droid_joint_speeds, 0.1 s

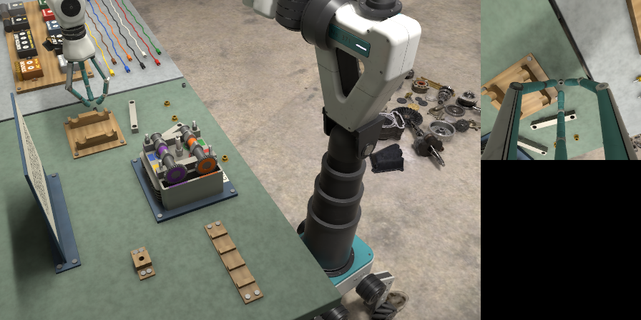R joints 99 78 -97 79 -89 89 -19, 502 -541 39, 0 0 -100, -94 -34 0, 20, tips 0 -16 199, 14 8 199, -14 9 199. Torso joints 325. Camera 760 571 777, -42 -60 -68, -82 57 0

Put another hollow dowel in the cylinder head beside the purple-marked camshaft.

[-0.06, -0.01, -0.02, -0.02, 0.00, -0.07, -0.01, 0.88, 0.000, 0.000, 0.000, 0.000, 0.000, 0.000, 0.000, 0.000, 0.000, 0.000]
